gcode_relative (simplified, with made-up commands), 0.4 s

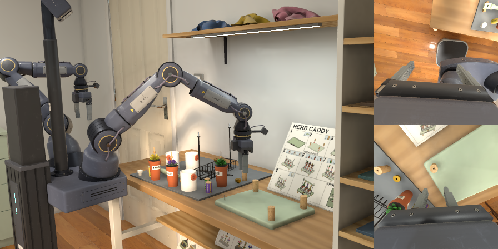R 486 -518 117, 0 -1 -100, -53 -85 1, 40. L 222 269 288, 0 0 -100, 0 -100 0, 110. Base. Camera -698 -1543 564, 65 74 -17, 75 -66 -4

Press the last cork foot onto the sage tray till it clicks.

T1 G91 G1 X85.9 Y72.1 Z-3.5 A0.1 B0.0 C13.0 S39.8
T2 G91 G1 X0.1 Y0.2 Z0.0
